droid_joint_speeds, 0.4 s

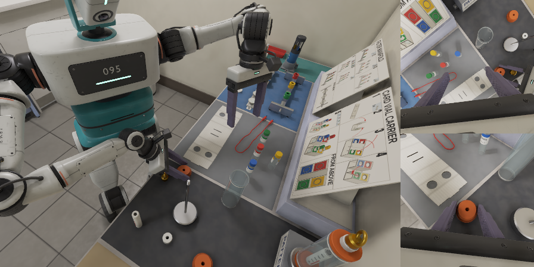R joints 71 16 -100 117 -142 55 48, 351 137 824, 26 59 -77, 91 -41 -1, 56. L joints 135 68 -108 117 -73 96 -132, 405 310 1076, 21 0 -98, 0 -100 0, 96. Torso joints 334. Base. Camera 712 -101 1514, -53 42 -74, 54 84 10

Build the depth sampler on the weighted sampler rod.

[0.37, 0.11, 0.26, 0.22, 0.52, 0.15, -0.08, 0.60, 0.00, 0.00, 0.00, 0.00, 0.00, 0.00, 0.00, 0.25, -0.002, 0.000, 0.000, 0.000]
